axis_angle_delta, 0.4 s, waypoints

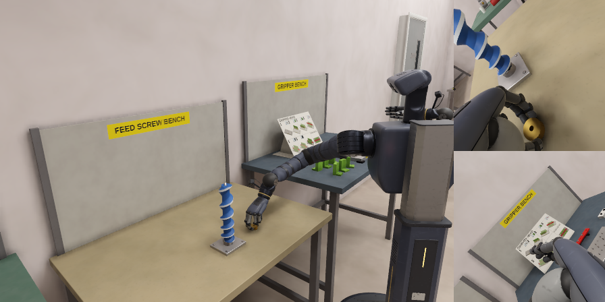R 438 -66 474, -1 100 -6, 100 1 5, 96, tips 15 -12 123, 21 106 124, 4 106 125, -13 107 122, -28 104 102. L 34 639 15, 0 0 -100, 79 -61 0, 29, tips 15 -25 124, 24 -69 125, 6 -69 125, -10 -40 66, -22 -39 59. Camera -1236 564 731, 95 14 -27, 13 -99 -4

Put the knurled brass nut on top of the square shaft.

right position: 0.0 0.0 0.0
left position: 0.0 0.0 0.0; gripper: 1.2; thumb: 0.1 -1.2 -0.2; index: -0.1 0.8 -0.1; middle: 0.0 0.6 -0.2; ring: 0.0 0.0 -0.5; little: 0.1 -0.1 -0.4
